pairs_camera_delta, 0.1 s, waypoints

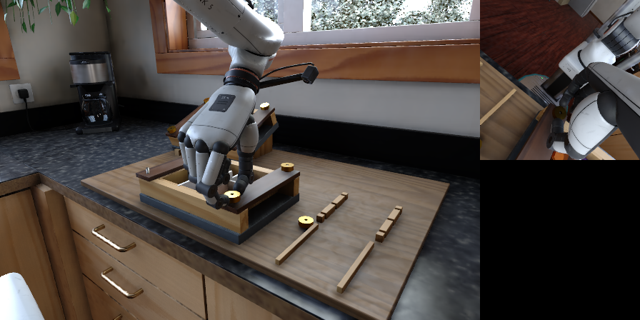R -16 70 551, 3 94 34, -53 30 -80, 14, tips 24 42 155, 25 92 156, 9 61 104, -14 58 90, -31 56 83. Base. Camera 334, -3 -94 -33

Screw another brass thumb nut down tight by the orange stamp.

position x=+0 y=+1 z=-2 rotation rx=-1.6 ry=-34.2 rz=-12.1 grip=-1 thumb thumb_x=+0 thumb_y=+0 thumb_z=+0 index index_x=+0 index_y=+0 index_z=+0 middle middle_x=+0 middle_y=+1 middle_z=+1 ring ring_x=+0 ring_y=+0 ring_z=+4 little little_x=+0 little_y=+0 little_z=+1 | base forward=+0 left=+0 turn_left=+0.0
